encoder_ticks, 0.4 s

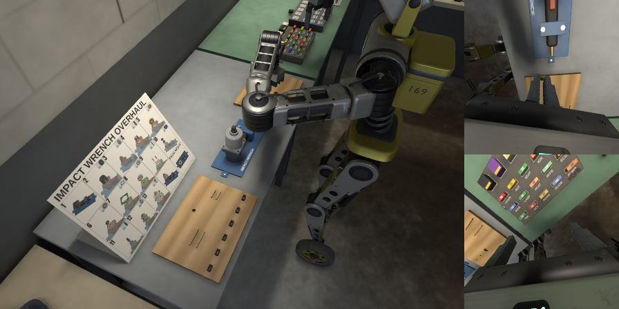R joints 104 93 -101 115 -89 93 -128, 329 -431 189, 0 0 -100, -50 -87 0, 110. L joints 83 34 -84 114 -94 94 -28, 377 95 168, 0 0 -100, 95 -30 0, 8. Torso joints 481. Base. Camera 131 927 911, 25 -56 -79, -91 -41 0
3231,3107,901,3355,1032,3105,592,110,2994,2440,1094,3350,977,3120,1731,8,481,0,0,2048

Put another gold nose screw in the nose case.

3231,3106,901,3356,1032,3106,592,110,2986,2550,1110,3332,978,3118,1803,0,481,0,0,2048
